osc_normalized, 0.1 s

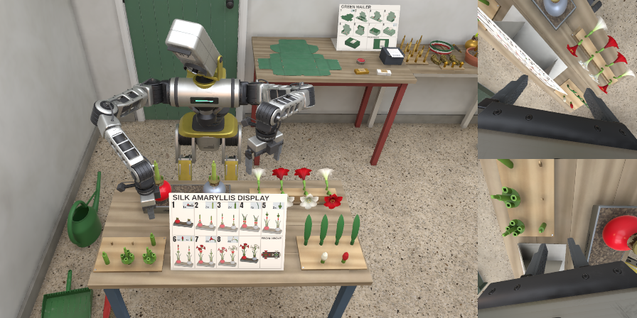R 535 -182 160, 0 1 -100, -97 -26 0, 40. L 500 222 381, 0 0 -100, -57 82 0, 110. Base. Camera 1415 104 1254, -73 3 -68, 1 100 3

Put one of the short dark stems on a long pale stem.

[0.074, 0.000, -0.090, 0.001, -0.001, -0.101, 0.27, 0.000, 0.000, 0.000, 0.000, 0.000, 0.000, -1.00, 0.000, 0.000, 0.000]
